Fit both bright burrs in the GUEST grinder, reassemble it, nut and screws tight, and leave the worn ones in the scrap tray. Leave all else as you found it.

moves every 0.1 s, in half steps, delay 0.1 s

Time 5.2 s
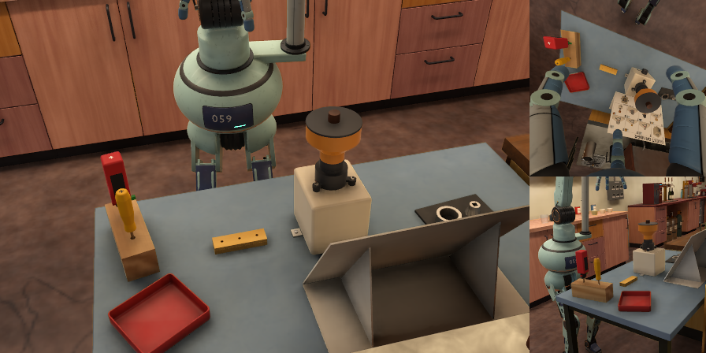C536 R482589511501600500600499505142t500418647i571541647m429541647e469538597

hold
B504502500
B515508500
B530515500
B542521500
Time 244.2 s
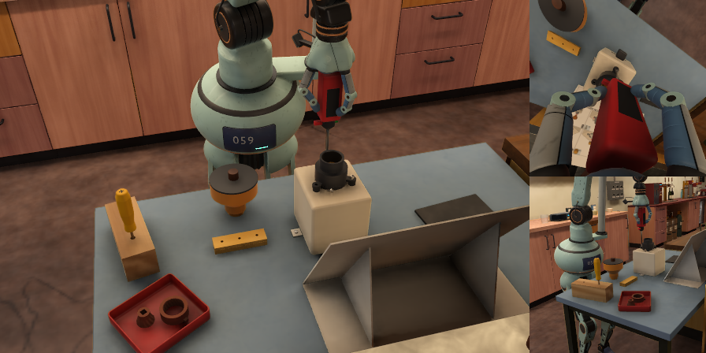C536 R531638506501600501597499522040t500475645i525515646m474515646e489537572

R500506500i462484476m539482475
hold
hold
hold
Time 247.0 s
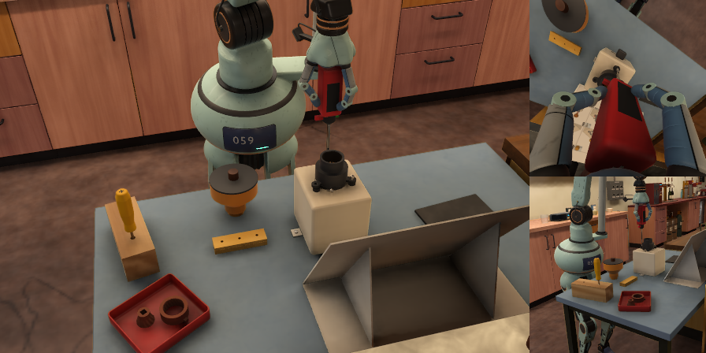C536 R531635505501600501597499523041t500475646i525516646m474516646e489537573

R496464499
R472462497500498500500
R447472494
R423488491500496500500
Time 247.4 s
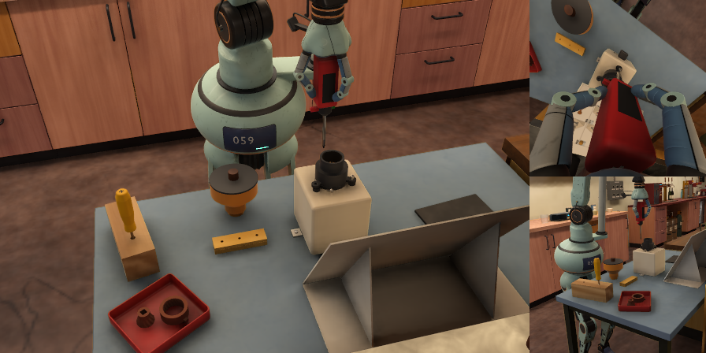C536 R525628505501600501597499523041t500475646i525516646m474516646e486536577

R407506489
R401514488500496500500
R401518488500494500500t500520491i460484475m539483476
R401520488
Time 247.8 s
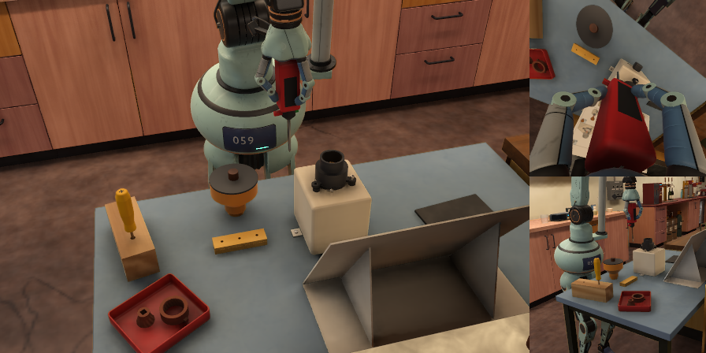C536 R504631502502600501596498527041t500475646i525516646m474516646e484535580

R401520488500496503500
R401520488500496503500i461485476
R399520486499496502500
R399518486499494502500
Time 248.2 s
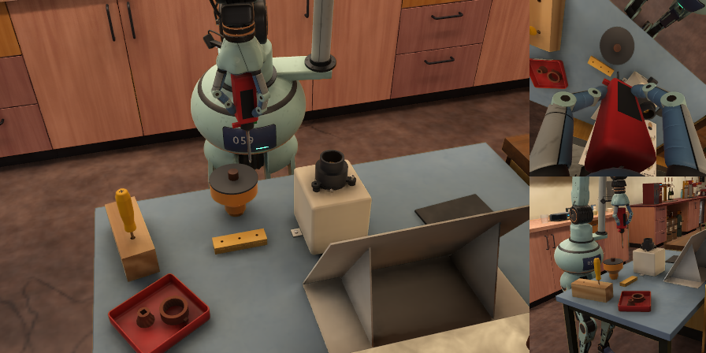C536 R482635498502600501595498530041t500475646i525516646m474516646e484536577

R401518488
R401520488500496503500
R399520486500496503500
R402520486499496502500
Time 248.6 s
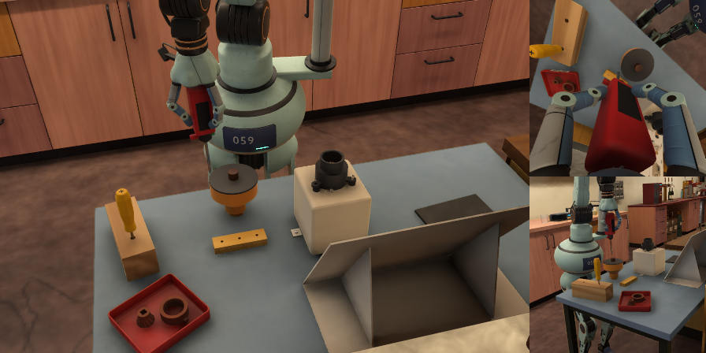C536 R460640495502600501594498533041t500475646i525516646m474516646e481538569

R401520488499494502500
R401520488
R401520488502496501500
R402520486502496501500
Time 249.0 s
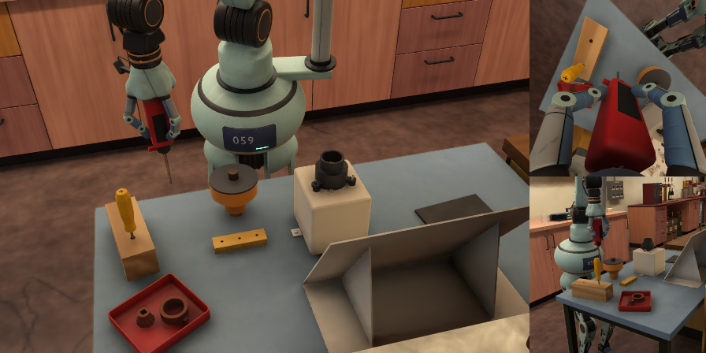C536 R438644492502600501593498536041t500475646i525516646m474516646e473541560

R403524487499496502500
R409534489499496502500
R424542490499496502500
R453544493499496502500
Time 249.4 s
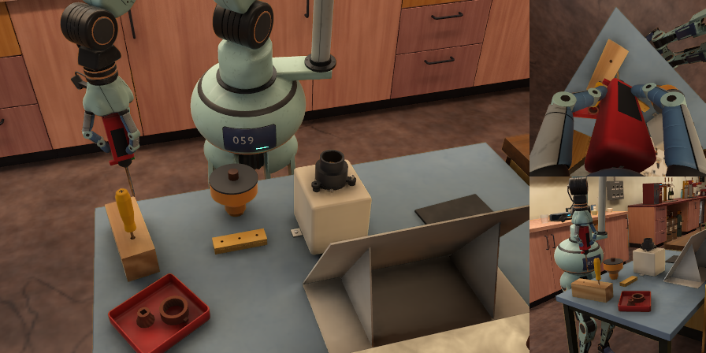C536 R419652489502600501592498539041t500475646i525516646m474516646e463547551

R481538496
R497520500
R500504500
hold
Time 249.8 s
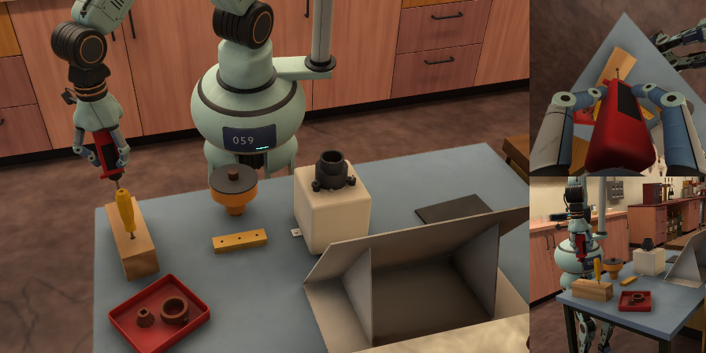C536 R416657489501600501592498540041t500475646i525516646m474516646e460550548

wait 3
Rt500519491i460485475m539484476
hold
hold
R502504501500500503500
R503508502499500504500
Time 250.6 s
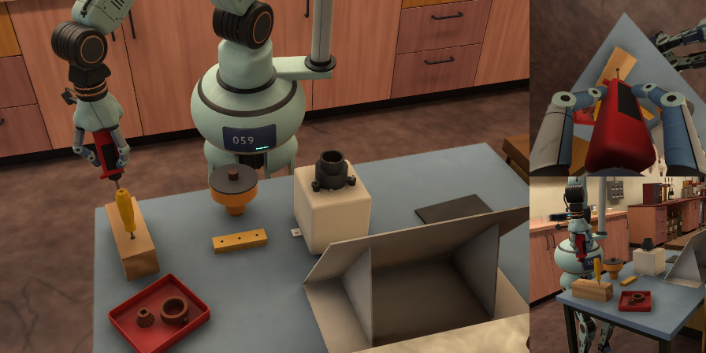C536 R416658489501600501592499540041t500475646i525516646m474516646e461550548

R502510501
R502512501
R500522500
R501534498
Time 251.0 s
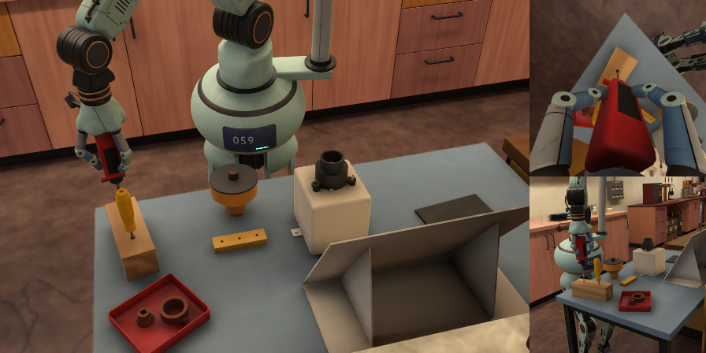C536 R417662489499600501592500540041t500475646i525516646m474516646e460550547

R501544498
R500550500
R499546502
R500536500
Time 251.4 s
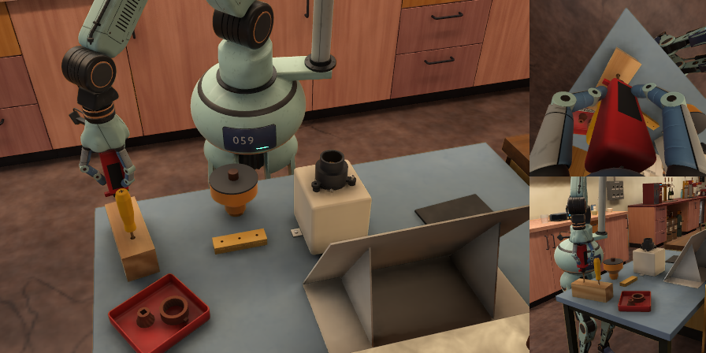C536 R417672489499600501592500540041t500475646i525516646m474516646e457554543

R502526501
R502516501
hold
hold
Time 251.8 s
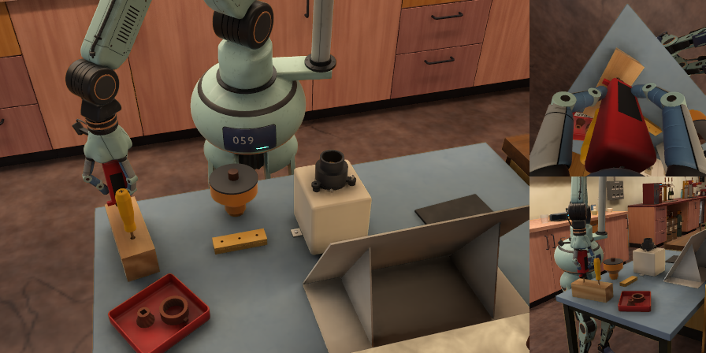C536 R417677489499600501592500540041t500475646i525516646m474516646e456556541

hold
R500500500t500510496i478491491m522491491
Rt500499500i499500500m501500500
Rt500498500i502501500m498501500
Rt500496500i503502500m497502500
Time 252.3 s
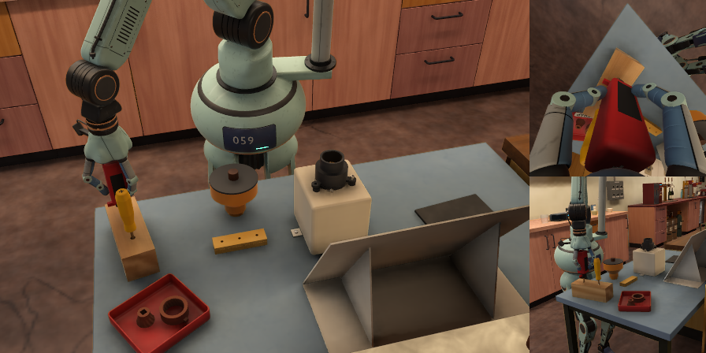C536 R417677489499600501592500540045t500473646i527517646m472516646e456556541

Rt500488500i508505500m492505500
Rt500483500i514507500m487508500
Rt500486500i510505500m491505500
Rt500493500i505502500m496502500
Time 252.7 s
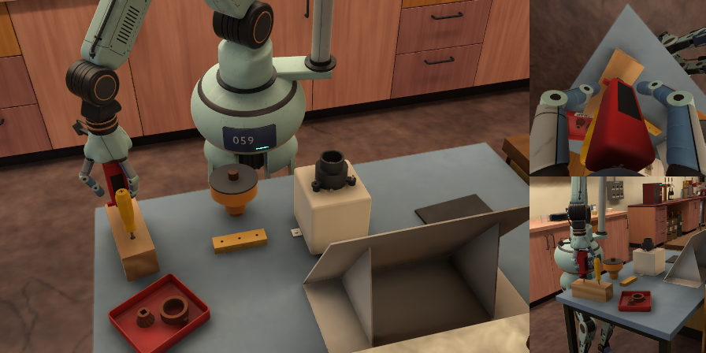C536 R417676489499600501592500540071t500458646i538522646m462523646e456556541

hold
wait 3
R500482500t500487500i510506500m489506500
R500458500t500486500i512506500m488507500
R500432500t500488500m489506500
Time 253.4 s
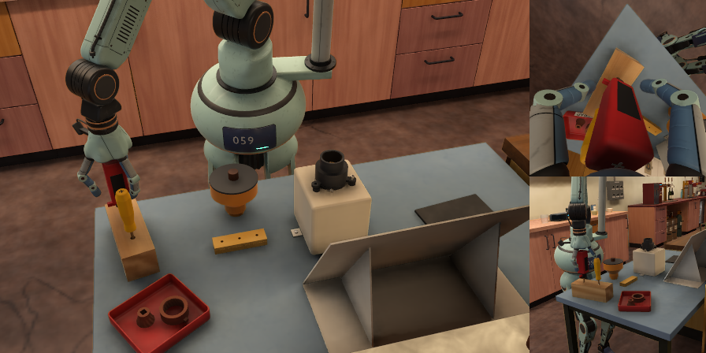C536 R417674489499600500592500540082t500451646i542525647m458525647e458554543

R500412500
R500404500
R507408500500498500500i501501500
R532426493500494500500
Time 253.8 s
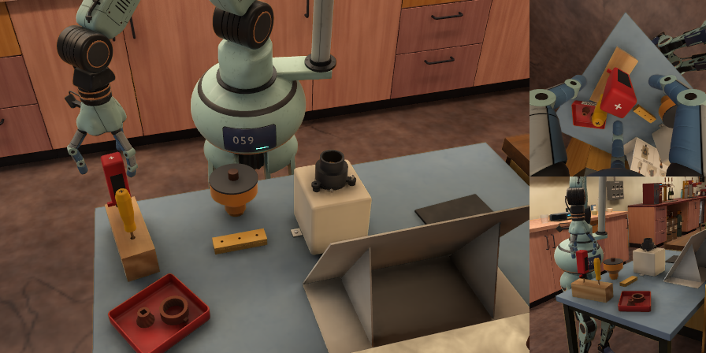C536 R417655489499600500591501540099t500443646i550528646m450529647e463547551

R563444488501490498500
R585462485501486498500
R596476483500486500500
R600482484500486500500
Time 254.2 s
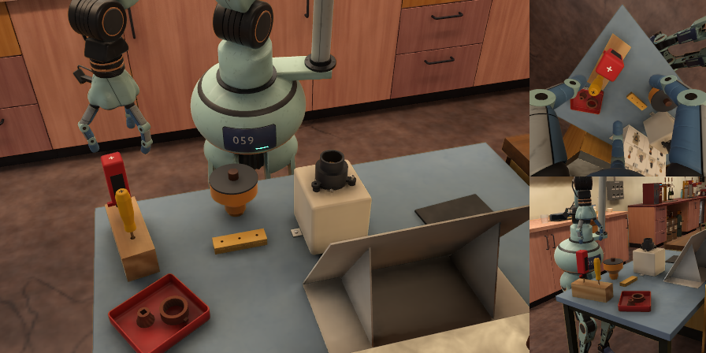C536 R432643487499600500588501548099t500443646i550529646m450529647e472543556

R600484484501486498500
R602486482500488497500
R600486481500488497500
R600484481501486498500
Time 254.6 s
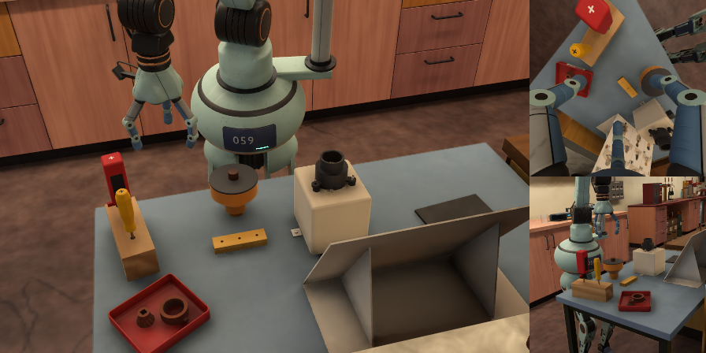C536 R454640483499600500583501556099t500443646i550529646m450529647e479541560

R602484482501486498500
R599484482500486497500
R602484482500486497500
R602484482498488499500
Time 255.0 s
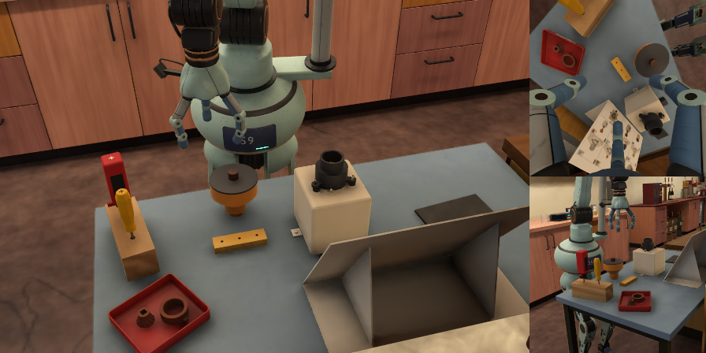C536 R477636480499600500576500565099t500443646i550529646m450529647e483541560

R602486482498488499500
R600484481500486497500
R600484481501486498500
R602486482501486498500
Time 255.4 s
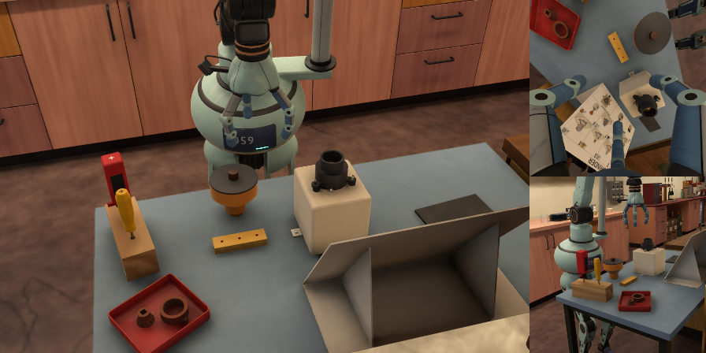C536 R499632476499600500569501572099t500443646i550529646m450529647e488542557

R600486484500486497500
R602484482500486497500
R600484481500488497500
R599486482501488498500
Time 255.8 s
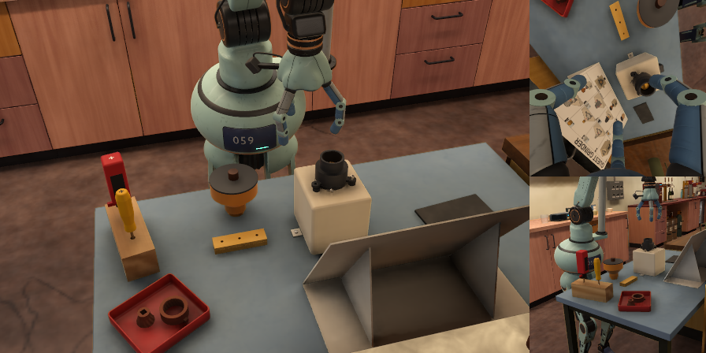C536 R522629473500600500561500579099t500443646i550529646m450529647e495545552

R592486482500488500500
R572490485498490499500
R549494491500494497500
R524496498
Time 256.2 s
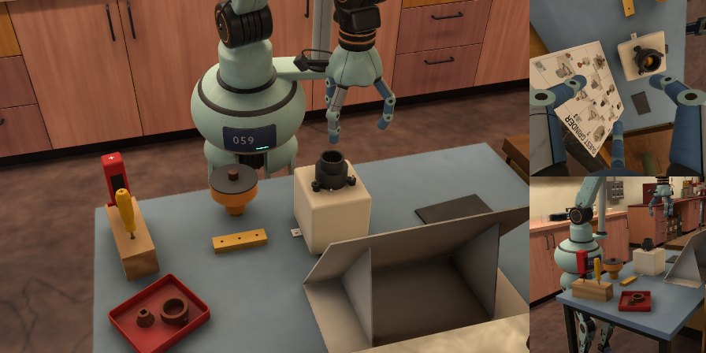C536 R540626470500600500555500584099t500443646i550529646m450529647e502549547

R507498500
hold
R498500499
hold
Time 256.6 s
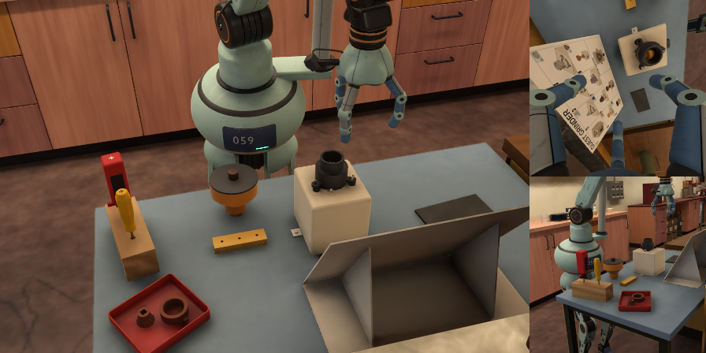C536 R542626470500600500554500584099t500443646i550529646m450529647e502549546

hold
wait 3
Rt500523500i484491500m494503501
Rt500519502i487493502m495503501
Rt500518502i488493502m495503501
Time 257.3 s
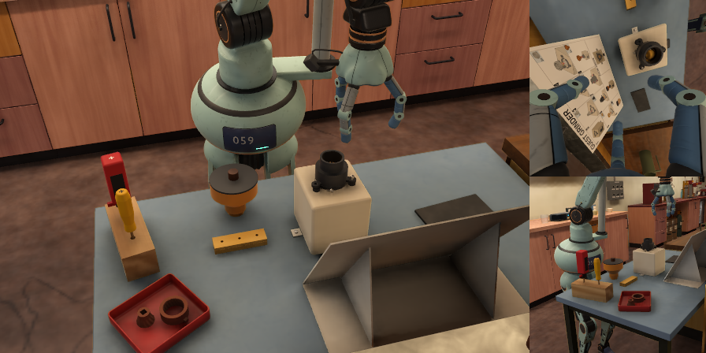C536 R542626470500600500554500584085t500458647i541524647m446531647e502549546

Rt500517501i489494502m495503501
Rt500518499i488493500m495503500
Rt500516498i487493499m495503500
Ri487492499m494503500
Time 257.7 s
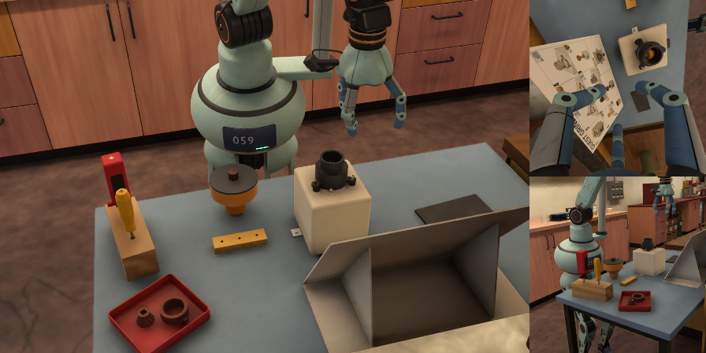C536 R542626470500600500554500584067t500477647i529517648m441534648e502549546

Ri488493498m495503500
Rm495503500
Ri495497499m494503499
Rm494503499
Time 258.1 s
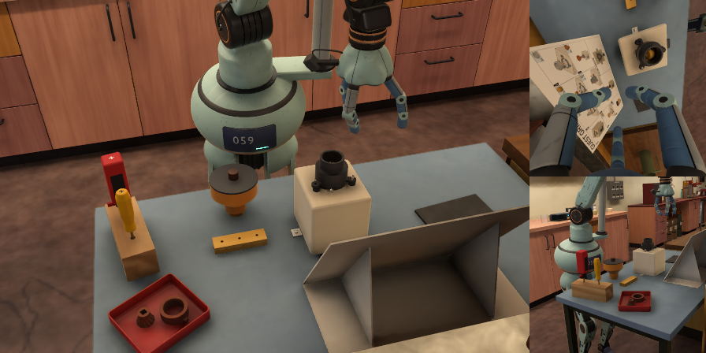C536 R542626470500600500554500584061t500481646i517510647m434538648e502549546

Rm495503499
Rm499501500
R499504502500514503500m499501500
R496510502502530504500
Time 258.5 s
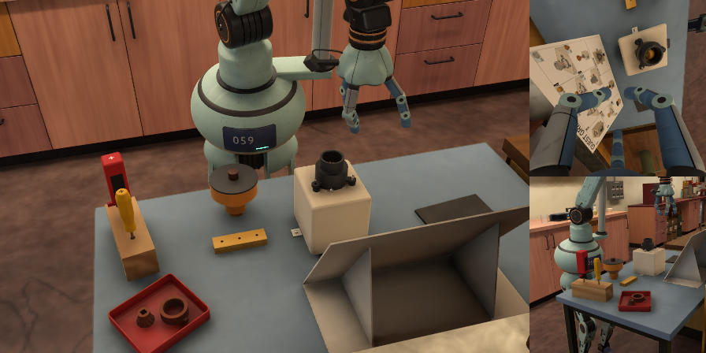C536 R542626470500600500558500582064t500481646i517510647m430541647e502550546

R496512502502536504500
R496512502501536506500
R498512503501536506500
R498512503501536506500
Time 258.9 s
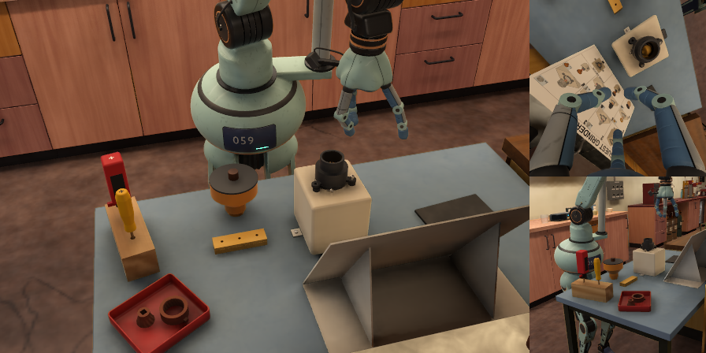C536 R541629470496600502578502563065t500481646i517510647m429541647e503550545

R496512502501536506500
R496512502501536506500
R496512502501536506500
R496510502501536506500
